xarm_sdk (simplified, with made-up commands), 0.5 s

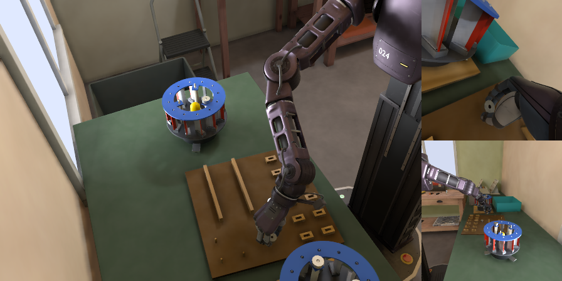R 559 95 915, 0 0 -100, 99 17 0, 18, tips 13 22 104, 20 53 105, 6 53 105, -8 34 51, -18 33 46. Base. Camera 890 503 1853, -29 -62 -73, -86 51 -9
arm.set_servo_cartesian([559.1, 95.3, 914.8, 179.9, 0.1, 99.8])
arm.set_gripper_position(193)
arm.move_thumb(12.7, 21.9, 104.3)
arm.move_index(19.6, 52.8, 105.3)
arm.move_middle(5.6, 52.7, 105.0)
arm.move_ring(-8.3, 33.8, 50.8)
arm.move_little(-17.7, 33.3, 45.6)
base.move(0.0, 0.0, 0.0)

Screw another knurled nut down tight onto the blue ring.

arm.set_servo_cartesian([558.8, 95.4, 974.4, 179.9, 0.1, 120.0])
arm.set_gripper_position(29)
arm.move_thumb(13.6, 35.0, 101.3)
arm.move_index(19.6, 46.8, 103.3)
arm.move_middle(4.6, 46.7, 103.0)
arm.move_ring(-8.2, 34.8, 48.2)
arm.move_little(-17.8, 34.4, 43.1)
base.move(0.0, -0.1, 0.0)
